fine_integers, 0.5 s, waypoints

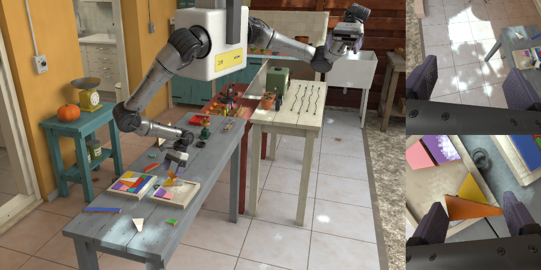R -88 -206 941, -6 -49 -87, -99 10 1, 78. L 517 105 1541, 1 -82 -57, -100 0 -1, 94. Base. Camera 946 -1261 1801, -57 71 -42, 78 62 -1
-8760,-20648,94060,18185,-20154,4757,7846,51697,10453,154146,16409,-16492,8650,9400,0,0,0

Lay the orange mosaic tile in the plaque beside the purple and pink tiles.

-4342,-27601,94090,22199,-16519,5963,6847,51697,10456,154177,16408,-16490,8649,9400,1,25,-2
